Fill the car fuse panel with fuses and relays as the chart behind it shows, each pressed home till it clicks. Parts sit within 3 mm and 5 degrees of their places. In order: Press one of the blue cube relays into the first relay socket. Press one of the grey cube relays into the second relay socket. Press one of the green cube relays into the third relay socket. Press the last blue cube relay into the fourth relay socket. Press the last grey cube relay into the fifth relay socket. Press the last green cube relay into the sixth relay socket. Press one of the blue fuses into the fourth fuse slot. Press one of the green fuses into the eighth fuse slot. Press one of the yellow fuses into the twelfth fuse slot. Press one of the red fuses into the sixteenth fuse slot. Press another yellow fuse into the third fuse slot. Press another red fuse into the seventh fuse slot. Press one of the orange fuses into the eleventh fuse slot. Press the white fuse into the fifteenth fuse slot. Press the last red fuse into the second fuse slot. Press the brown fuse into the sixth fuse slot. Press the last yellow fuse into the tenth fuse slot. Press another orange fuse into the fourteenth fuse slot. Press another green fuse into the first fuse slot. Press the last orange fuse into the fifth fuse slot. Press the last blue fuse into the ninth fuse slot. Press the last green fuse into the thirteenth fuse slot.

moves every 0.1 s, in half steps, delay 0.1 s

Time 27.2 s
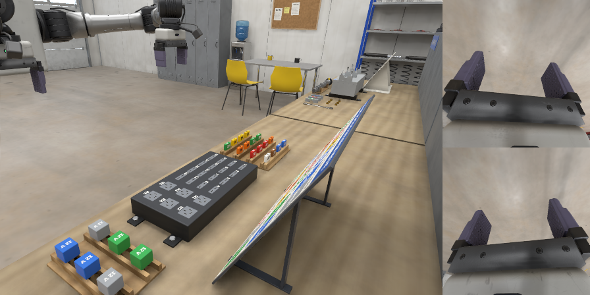C524 R387542403500600500445500416094e320507358 L460535495500600500445500416094e431499570

hold
B503500500
B513500500
B525500500
B537500500
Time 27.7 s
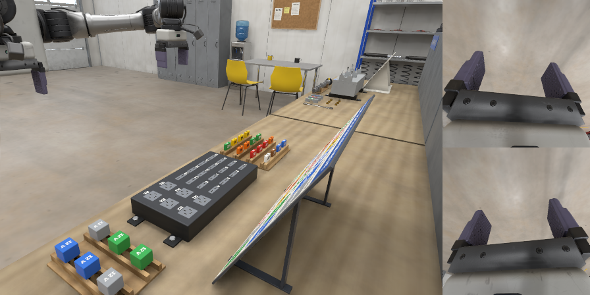C524 R391543400500600500445500416094e324507355 L464535492500600500445500416094e435499568

B547500500
B556501500
B561501500
B564500500
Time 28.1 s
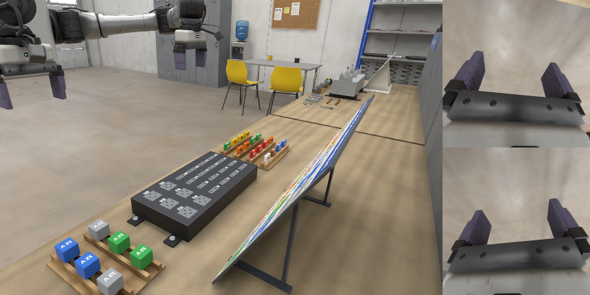C524 R411542388500600500445500416094e344507342 L484535480500600500445500416094e455499555

B564500500
B562500500
B557500500
B550500500
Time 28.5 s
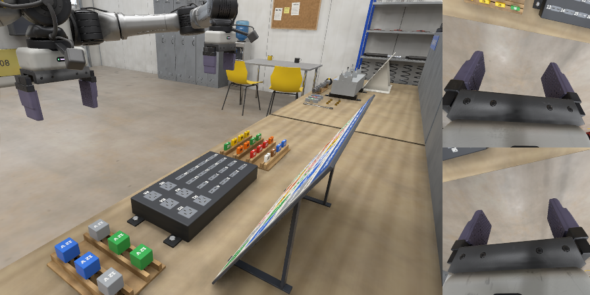C524 R436542371500600500445500416094e366507327 L509535463500600500445500416094e477499540

B540500500
B530501500
B518501500
hold
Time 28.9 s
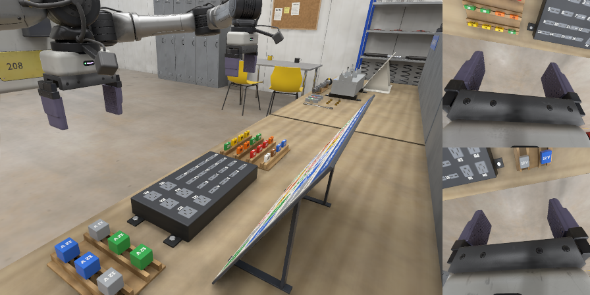C524 R446542365500600500445500416094e378507320 L519535457500600500445500416094e489499533

hold
hold
hold
hold
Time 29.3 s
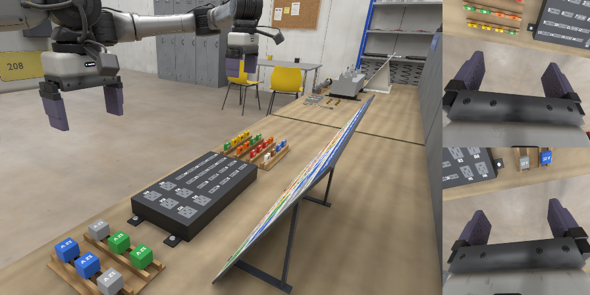C524 R445542365500600500445500416094e378507320 L518535458500600500445500416094e489499533

hold
hold
hold
hold
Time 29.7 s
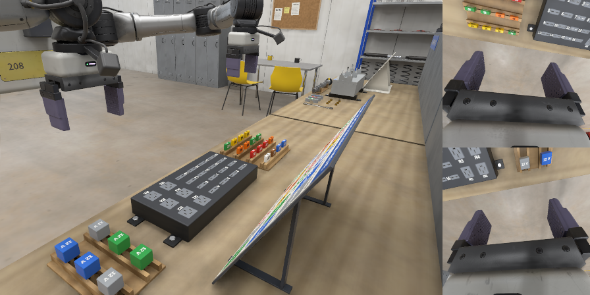C524 R445542365500600500445500416094e378507320 L518535457500600500445500416094e489499533

R500502500 L500502500
R500512500e500510500 L500512500e500510500
R500526500e500526500 L500526500e500526500
R500540500e500540500 L500540500e500540500
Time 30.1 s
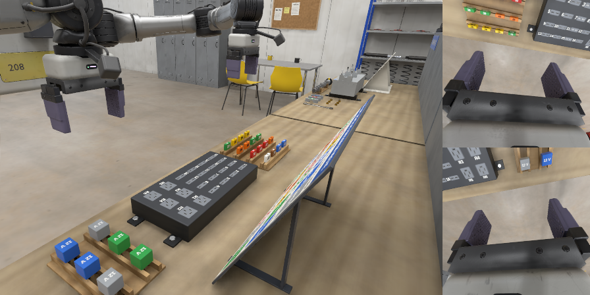C524 R446545365500600500445500416094e378510320 L518538457500600500445500416094e489502533

R500550500e500548500 L500550500e500546500
R500552500e500548500 L500552500e500548500
R500546500e500546500 L499548502e500546500
R500544500e500544500 L500544500e500546500
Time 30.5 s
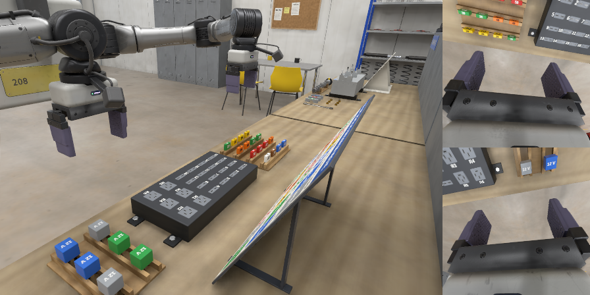C524 R445556365500600500445500416094e378520320 L518549457500600500445500416094e489512533

R500544500e500544500 L500544500e500544500
R500542500e500544500 L500542500e500542500
R500538500e500540500 L500538500e500540500
R500528500e500532500 L500526500e500534500
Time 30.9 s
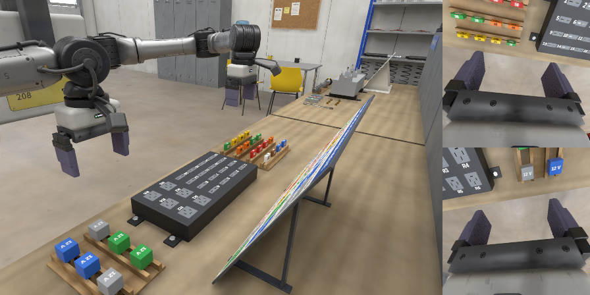C524 R445565365500600500445500416094e378530320 L518558457500600500445500416094e489521533

Re500516500 L500512500e500518500
hold
hold
hold
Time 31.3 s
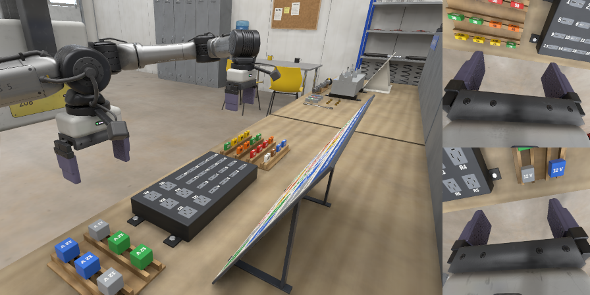C524 R446567365500600500445500416094e378531320 L518559457500600500445500416094e489524533

hold
R500510481500500500460
R504520460500500500460 L500500500
R505532439500500500460
R505540425
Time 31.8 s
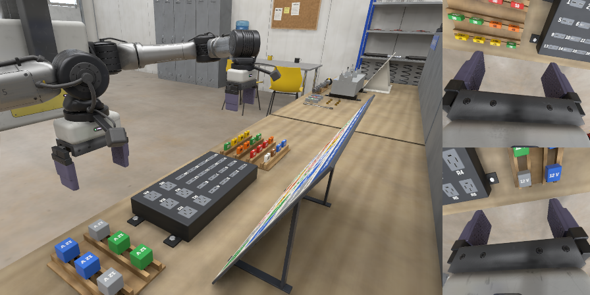C524 R446569360500600500445500416094e375534319 L518559457500600500445500416094e489524533

R507544414500500500460
R509546415500500500460
R507554426500500500468
R504558441
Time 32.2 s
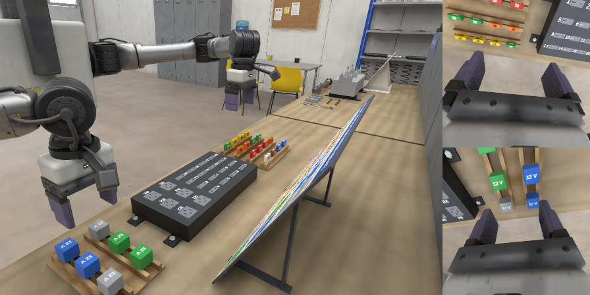C524 R448581340500600500445500416054e370539317 L518559457500600500445500416094e489524533

R503552466
R501540487
R501522498
hold
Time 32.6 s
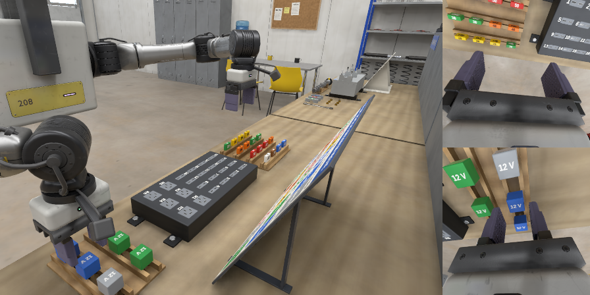C524 R448589335500600500445500416040e369543317 L518559457500600500445500416094e489524533

hold
hold
R500512500
R499526502
R498536503e502510501
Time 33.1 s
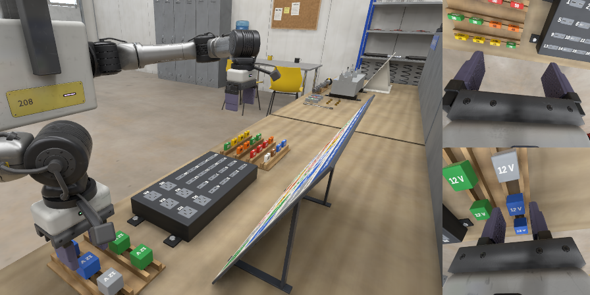C524 R448592335500600500445500416040e369544317 L518559457500600500445500416094e489524533

R499538502
R500524500
hold
hold
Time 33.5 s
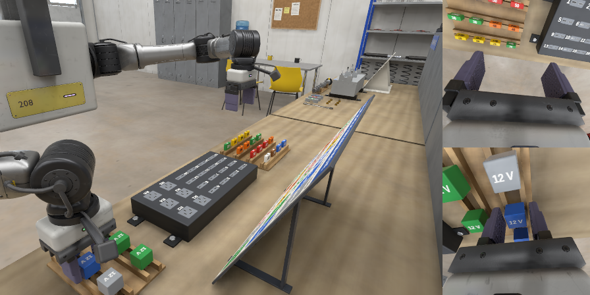C524 R448598336500600500445500416040e369546317 L518559457500600500445500416094e489524533

R500500500500498500460
hold
hold
hold
hold
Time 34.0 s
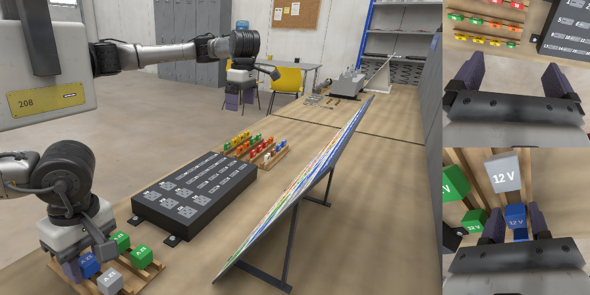C524 R448598336500600500446500416032e369546317 L518559457500600500445500416094e489524533

hold
hold
hold
R500478500
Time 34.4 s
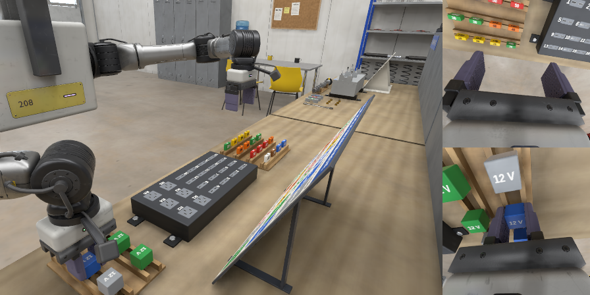C524 R448598336500600500446500416027e369546317 L518559457500600500445500416094e489524533

R505456503
R523446519
R544448542
R560460559
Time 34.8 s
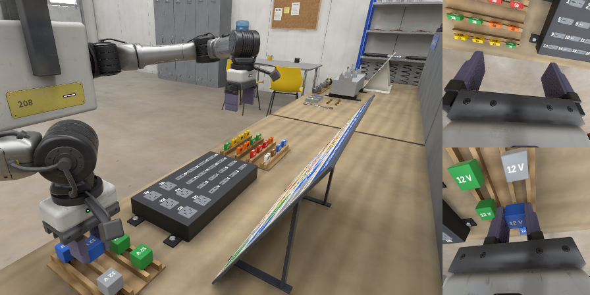C524 R453587340500600500446500416027e374542319 L518560457500600500445500416094e489524533

R569474567e575482535
R572488569
R572494569
R572498569
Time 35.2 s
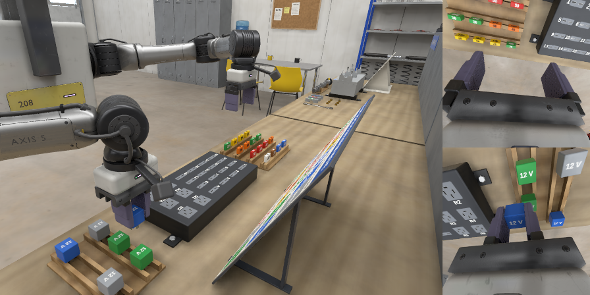C524 R468584355500600500446500416027e391540328 L518559457500600500445500416094e489524533

R572500569
R571500571498500499500
R571500571
R569504567e567492573
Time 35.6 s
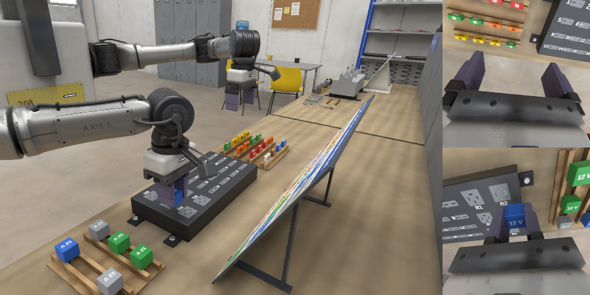C524 R485584372499600500446500416027e407540342 L518559457500600500445500416094e489524533

R562510559
R543516541
R523520524
R509516508
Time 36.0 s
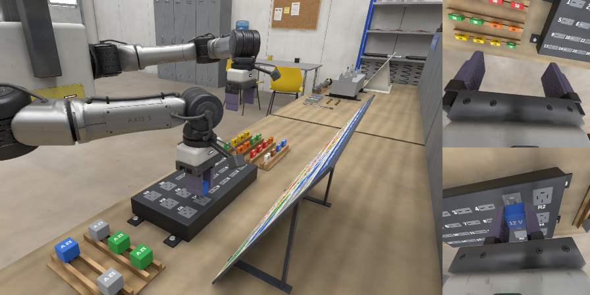C524 R493587380500600500446499416027e416540354 L518559457500600500445500416094e489525533

hold
hold
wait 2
R500502500
R501506498
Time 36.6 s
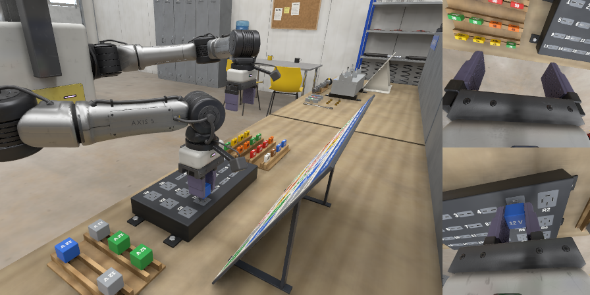C524 R494588380500600500446500416027e416541355 L518559457500600500445500416094e489525533

R501508498
R500512500
R499514502
hold
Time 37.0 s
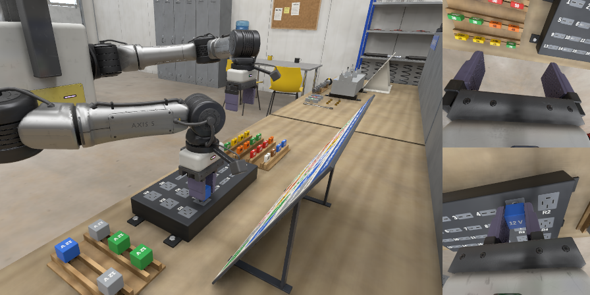C524 R494589380500600500446500416027e416542355 L518559457500600500445500416094e489525533

hold
hold
R498520499
R498530499
R498536499
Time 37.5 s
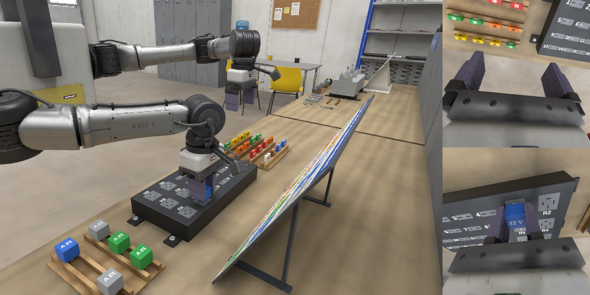C524 R494590380500600500446500416027e416542355 L518559457500600500445500416094e489525533

R498542499
R498542499
hold
hold
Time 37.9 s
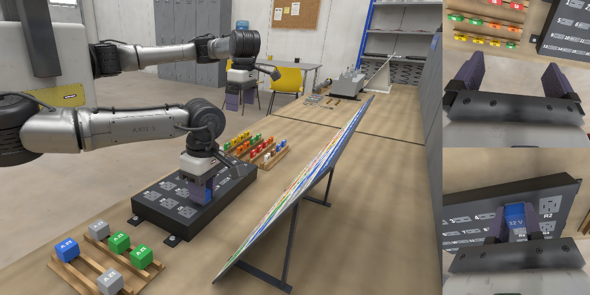C524 R494591380500600500446500416027e416543355 L518560457500600500445500416094e489525533

R498520499
R498506499
R500502500
R500498500
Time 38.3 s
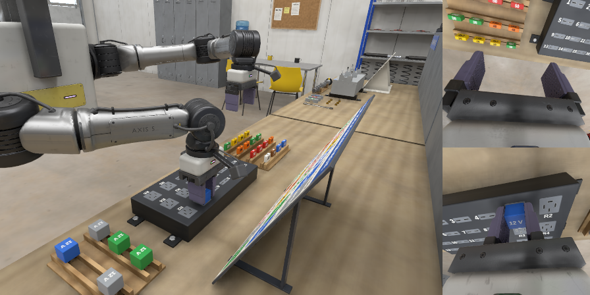C524 R494591380500600500446500416027e416543355 L518560457500600500445500416094e489525533

hold
hold
R500496500500500500513
hold
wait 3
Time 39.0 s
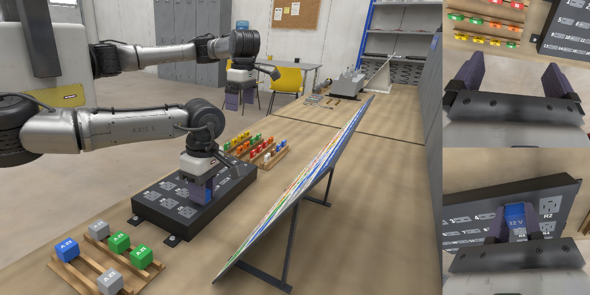C524 R494591380500600500446500416029e416543355 L518559457500600500445500416094e489525533

hold
hold
hold
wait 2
R498478499
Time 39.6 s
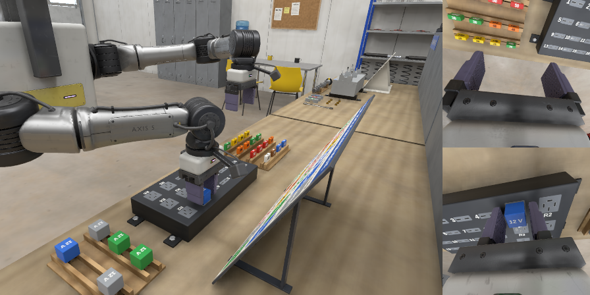C524 R494590380500600500446500416040e416543355 L518559457500600500445500416094e489525533

R490452496
R466442483e476464459
R435448468
R413462459
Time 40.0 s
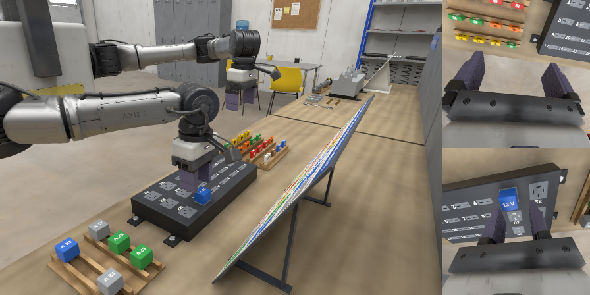C524 R487580377500600500446500416040e410537346 L519559457500600500445500416094e489524533

R401480454
R399492455
R399500455
R399508455
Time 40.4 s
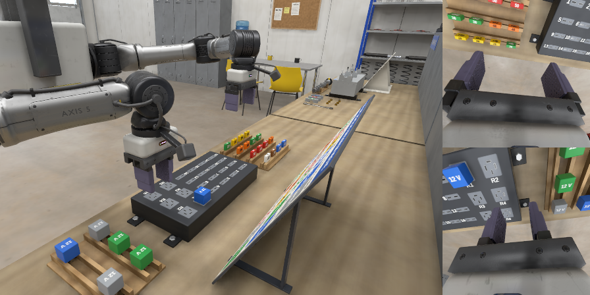C524 R465577367501600500446500416040e393537329 L518559457500600500445500416094e489524533

R401518454e409504442
R410536459e417510455
R426548467e429522467
R455552481
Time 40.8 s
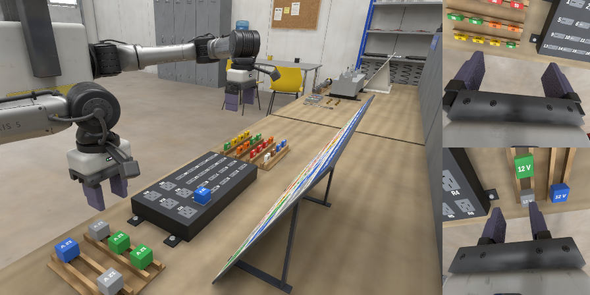C524 R446584358500600500446500416040e375540319 L518559457500600500445500416094e489524533

R484546492
R498526499
hold
hold
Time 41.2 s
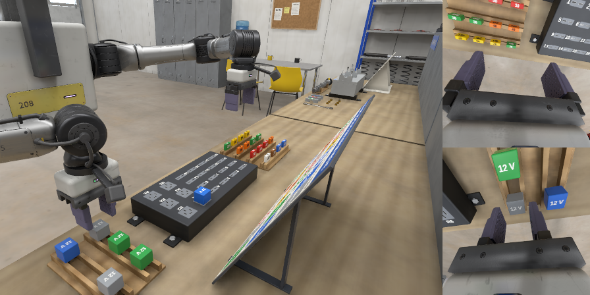C524 R444590357500600500446500416040e372544318 L518559457500600500445500416094e489524533

R500512500
R502526501
R502536501
R500538500
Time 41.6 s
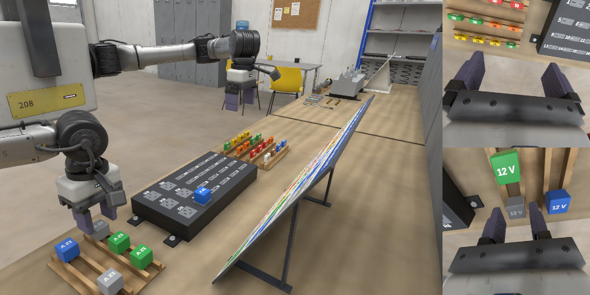C524 R445594357500600500446500416040e373546318 L518559457500600500445500416094e489524533

R498526499
hold
hold
hold
R500500500500500500460
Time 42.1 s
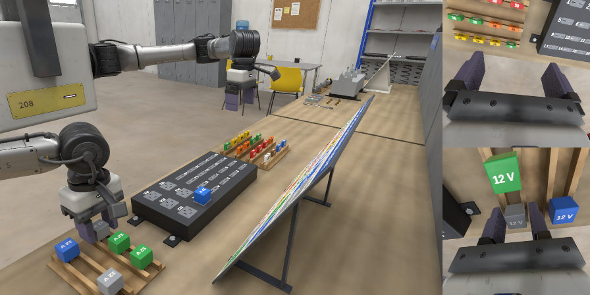C524 R444598357500600500446500416040e372548319 L518559457500600500445500416094e489524533

hold
hold
hold
hold
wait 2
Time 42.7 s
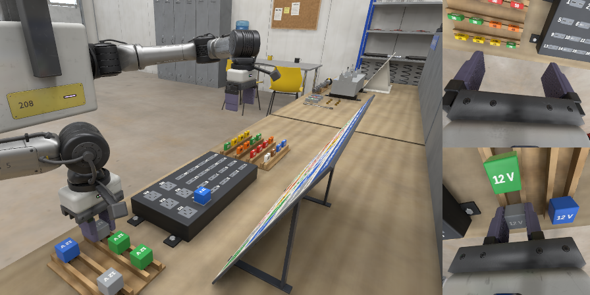C524 R444598357500600500446500416027e372548319 L518559457500600500445500416094e489524533

hold
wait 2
R502476501
R508454503
R535446508
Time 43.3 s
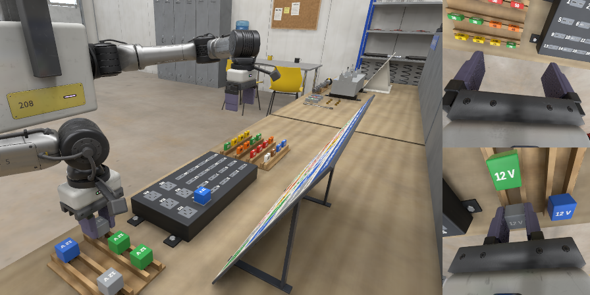C524 R445593357500600500446500416027e373546319 L518559457500600500445500416094e489524533

R563450516
R584462525
R594480527e580484546
R599494527e583490555
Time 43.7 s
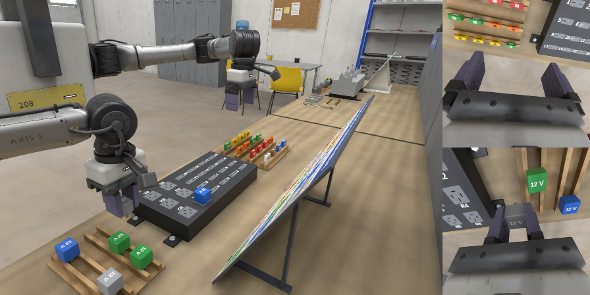C524 R464585363499600500446500416027e388542326 L518559457500600500445500416094e489524533

R599498527e580492560
R594504527
R587506524498502499500
R563514516
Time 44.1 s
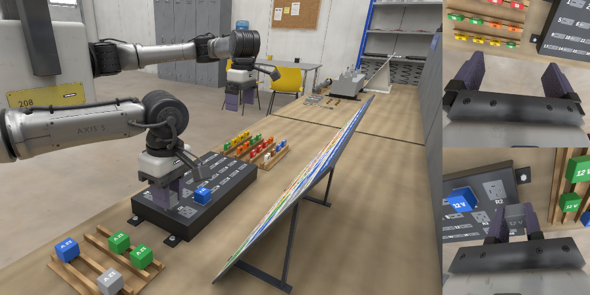C524 R482585368499600500445500416027e405541340 L518559457500600500445500416094e489524533

R539518510
R515514502
R503506499
hold
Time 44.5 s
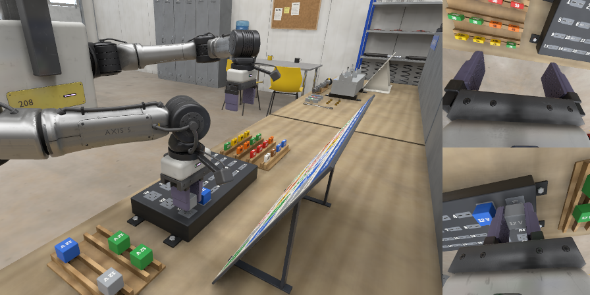C524 R487588369500600500445500416027e409542345 L518559457500600500445500416094e489524533

hold
hold
R500502500
R500506500
R500508500
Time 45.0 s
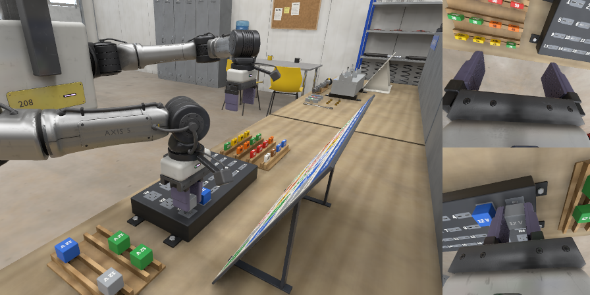C524 R487589369500600500445500416027e409542345 L518559457500600500445500416094e489524533

R500512500
R500514500
R500512500
R500510500500500500500
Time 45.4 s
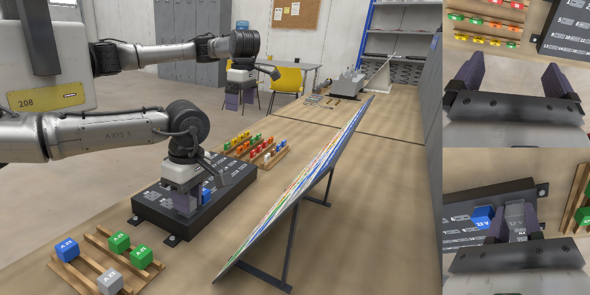C524 R487590369500600500445500416027e409543345 L518559457500600500445500416094e489524533

hold
hold
R498518499
R498528499
R498536499
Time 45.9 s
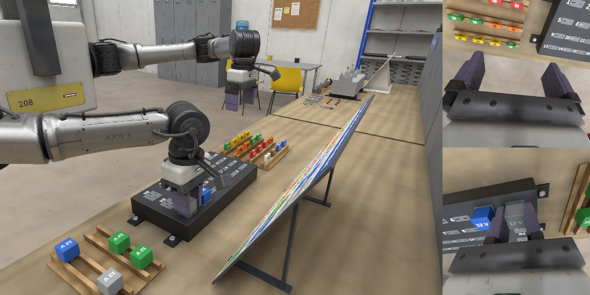C524 R487591369500600500446500416027e409543345 L518559457500600500445500416094e489524533

R498540499
R498536499
R498534499
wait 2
R498520499
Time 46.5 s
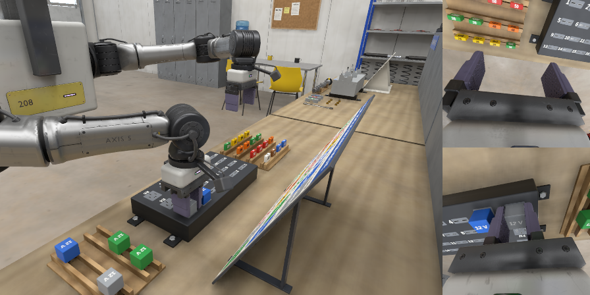C524 R487592369500600500445500416027e409544345 L518560457500600500445500416094e489524533

R498506499
R500500500
R500498500
R500496500
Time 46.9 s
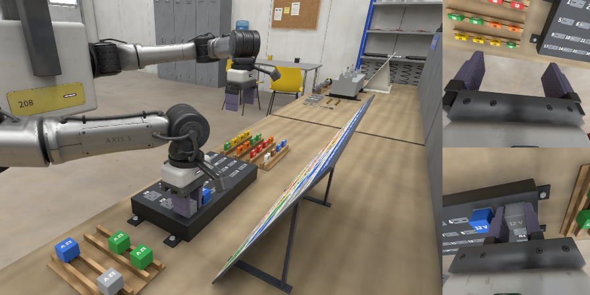C524 R487592369500600500445500416027e409544345 L518559457500600500445500416094e489524533

hold
hold
R500496500500500500513
hold
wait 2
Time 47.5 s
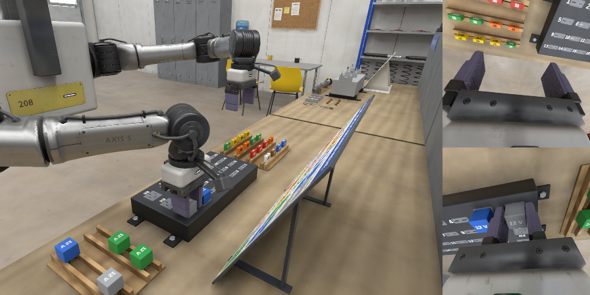C524 R487591369500600500445500416039e409544345 L518559457500600500445500416094e489524533

hold
hold
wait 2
R498480499e502482497
R495456497
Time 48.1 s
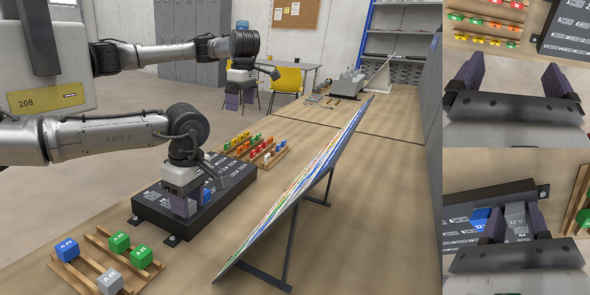C524 R486588369500600500445500416040e409543345 L518560458500600500445500416094e489524533

R477440483
R454442468
R432458454
R420480447
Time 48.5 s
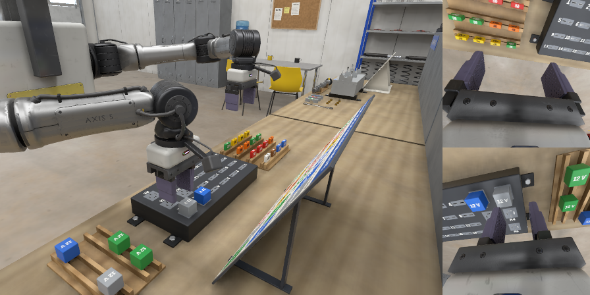C524 R478578363500600500445500416040e401537336 L518559457500600500445500416094e489524533

R415500444e422498436
R417516445
R430536453
R447552464
